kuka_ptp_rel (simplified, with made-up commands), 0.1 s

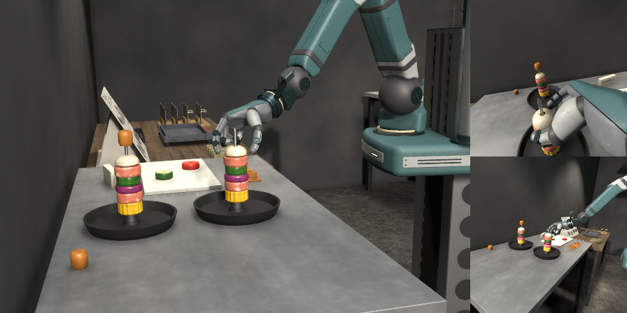R joints -35 19 122 -20 64, 524 375 987, 14 76 -64, 98 -18 0, 38, tips 15 10 124, 15 83 125, 6 44 72. Torso joints 569. Base. Camera 536 1433 1200, -1 -98 -21, -100 2 -3

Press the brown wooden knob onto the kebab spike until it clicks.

GRIP(38.3)
